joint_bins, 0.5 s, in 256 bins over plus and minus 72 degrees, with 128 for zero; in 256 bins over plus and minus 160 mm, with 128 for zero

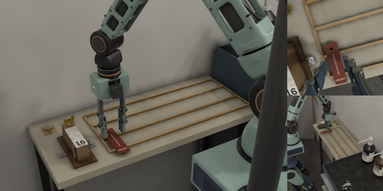R joints -27 34 0 111 -1 35 28, 439 204 50, 0 -1 -100, 0 -100 1, 44. Torso joints 396. Base. Camera -452 579 738, 76 -41 -51, -48 -88 -1

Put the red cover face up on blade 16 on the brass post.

128 131 128 128 128 125 128 82 128 128 128 128
